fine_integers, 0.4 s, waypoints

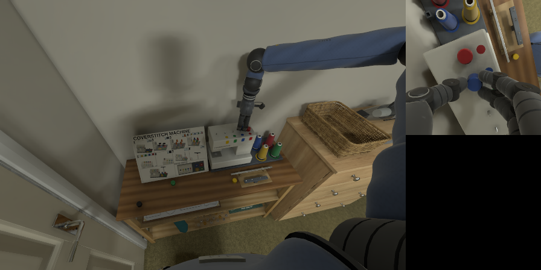R 721 -381 293, 1 1 -100, -90 44 0, 16, tips 0 -20 177, 15 17 178, -15 18 178. Base. Camera 136 -25 876, 68 -15 -71, -22 -98 0
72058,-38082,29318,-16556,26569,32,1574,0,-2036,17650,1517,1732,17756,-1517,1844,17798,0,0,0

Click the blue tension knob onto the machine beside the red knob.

72043,-38076,28281,-16585,26519,84,102,0,-600,17127,1517,828,17468,-1517,544,17299,-6,-2,0
